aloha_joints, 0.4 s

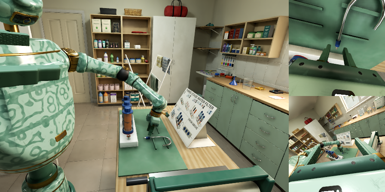R joints 16 61 26 130 -76 68 -18, 358 -246 588, 45 89 -7, 82 -44 -36, 110. L joints 71 45 -103 60 123 -85 -123, 444 388 71, -26 -6 -96, 32 -95 -3, 39. Torso joints 468. Base. Camera 578 -452 608, -19 93 -33, 98 21 2
[1.238, 0.789, -1.799, 1.051, 2.151, -1.486, -2.147, 0.36, 0.274, 1.062, 0.456, 2.262, -1.325, 1.182, -0.314, 1.00, 0.468, 0.000, 0.000, 0.000]

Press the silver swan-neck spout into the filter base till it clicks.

[1.222, 0.778, -1.794, 1.032, 2.140, -1.470, -2.162, 0.36, 0.274, 1.061, 0.456, 2.262, -1.325, 1.182, -0.314, 1.00, 0.468, 0.000, 0.000, 0.000]
